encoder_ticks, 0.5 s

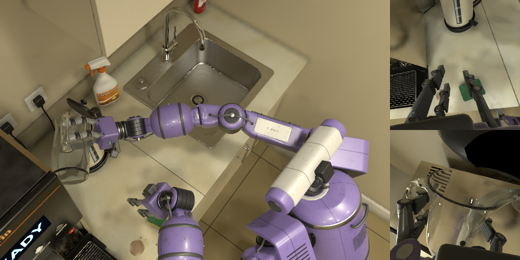R joints 125 15 -94 36 -105 -30 -58, 831 336 1219, 46 84 28, 16 24 -96, 107. L joints 74 110 -30 134 79 -71 58, 546 306 1073, 57 8 -82, 3 -100 -8, 42. Torso joints 388. Camera 210 599 2339, 25 -43 -87, -81 -59 7
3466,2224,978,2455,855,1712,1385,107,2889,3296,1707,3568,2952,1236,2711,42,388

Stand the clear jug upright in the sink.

3451,2229,1040,2473,917,1741,1362,72,2889,3297,1707,3570,2952,1236,2712,42,388
